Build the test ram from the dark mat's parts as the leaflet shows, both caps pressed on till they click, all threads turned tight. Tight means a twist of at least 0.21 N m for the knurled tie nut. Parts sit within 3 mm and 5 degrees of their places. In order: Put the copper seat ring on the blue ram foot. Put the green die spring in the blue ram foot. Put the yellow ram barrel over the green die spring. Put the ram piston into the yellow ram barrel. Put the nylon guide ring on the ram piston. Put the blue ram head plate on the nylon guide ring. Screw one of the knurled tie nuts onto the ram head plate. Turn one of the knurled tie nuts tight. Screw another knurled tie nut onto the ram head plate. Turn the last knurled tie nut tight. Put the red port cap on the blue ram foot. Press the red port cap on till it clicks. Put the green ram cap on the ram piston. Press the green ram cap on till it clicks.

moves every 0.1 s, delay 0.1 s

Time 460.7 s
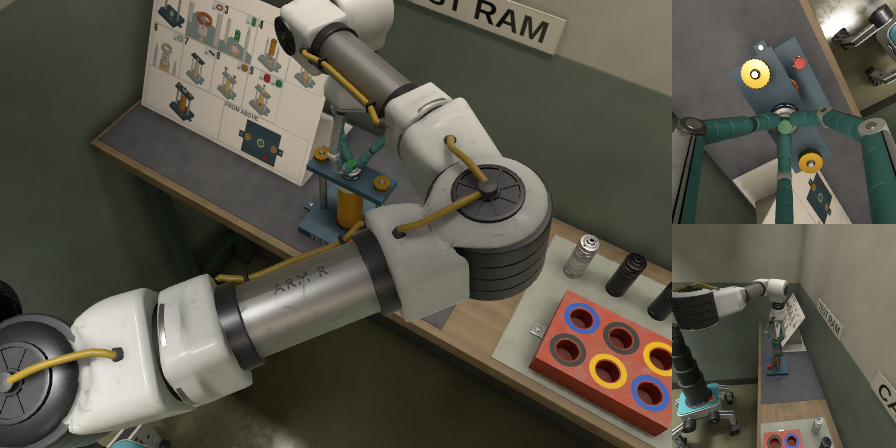C556 R509689410500600500400500504012t500489699i511506698m489507699e533606322

R498504499
R498499499
hold
hold
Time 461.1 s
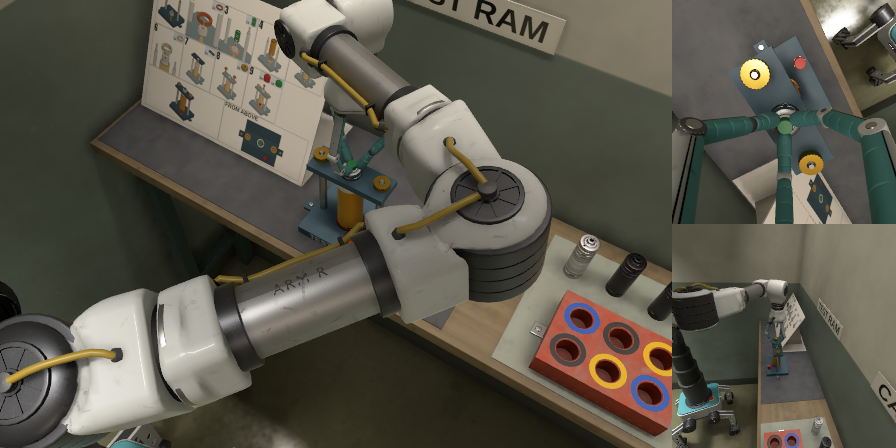C556 R509689410501600500400501504012t500489699i511506698m489507699e533606322

hold
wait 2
Rt500505499i491497498m508495497
Rt500502499i496499499m503498499
Rt500499500i501500500m499500500
